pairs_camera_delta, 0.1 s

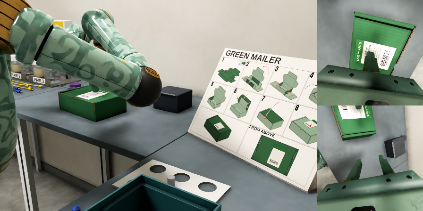R -134 -98 1036, 19 66 73, 56 -68 47, 50. L -245 -65 1205, 21 90 39, -64 42 -64, 0. Base. Camera 392, -1 -95 -30

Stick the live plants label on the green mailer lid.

R: position x=+0 y=+0 z=+0 | L: position x=-9 y=+11 z=-7 rotation rx=-0.1 ry=+0.0 rz=+0.1 | base forward=+0 left=+0 turn_left=+0.0
